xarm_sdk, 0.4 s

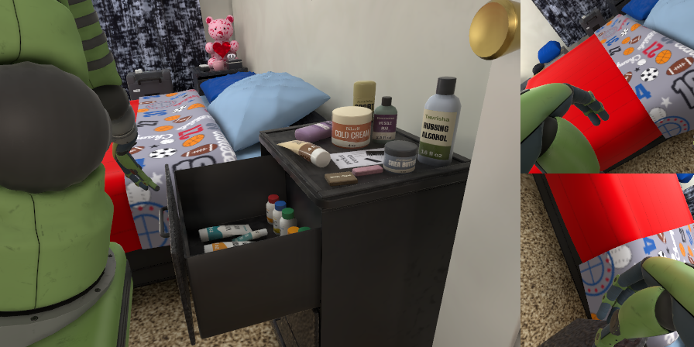R 526 -276 205, -1 -42 -91, 87 44 -21, 33, tips 15 17 147, 23 65 144, 6 65 144. L 514 -85 516, 0 0 -100, -100 0 0, 118, tips 15 27 141, 23 -110 144, 6 -110 144. Camera -294 -357 574, 88 -22 -42, -27 -96 -7
right.set_servo_cartesian([526.3, -275.7, 205.1, -167.2, 21.2, 121.3])
right.set_gripper_position(239)
right.move_thumb(14.9, 16.6, 146.6)
right.move_index(23.2, 65.0, 143.6)
right.move_middle(6.3, 64.6, 144.0)
left.set_servo_cartesian([514.2, -85.2, 515.6, 179.9, 0.1, -90.0])
left.set_gripper_position(850)
left.move_thumb(15.1, 27.5, 140.9)
left.move_index(23.1, -110.2, 143.8)
left.move_middle(6.1, -110.3, 143.7)

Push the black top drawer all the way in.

right.set_servo_cartesian([527.3, -342.9, 195.2, -166.7, 21.4, 122.8])
right.set_gripper_position(238)
right.move_thumb(14.9, 16.8, 146.6)
right.move_index(23.2, 64.8, 143.6)
right.move_middle(6.2, 64.4, 144.0)
left.set_servo_cartesian([513.7, -84.7, 515.9, 179.9, 0.1, -90.0])
